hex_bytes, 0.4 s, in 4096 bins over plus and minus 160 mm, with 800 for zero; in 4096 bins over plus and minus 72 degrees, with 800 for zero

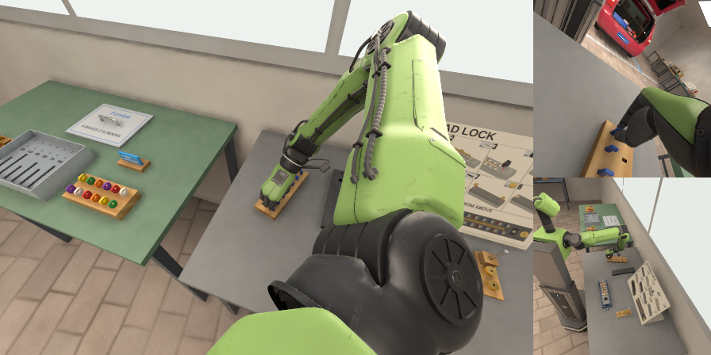R 18 597 363, -17 99 3, -62 -8 -78, 0, tips 15 39 124, 16 54 126, 7 44 66, -10 41 59. Base. Head -46 52. Camera 642, 0 78 62, 100 0 0

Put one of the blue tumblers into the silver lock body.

7B58335F77FF800800FFF80080080080080080080080E7ED80080B7EA800800800800800
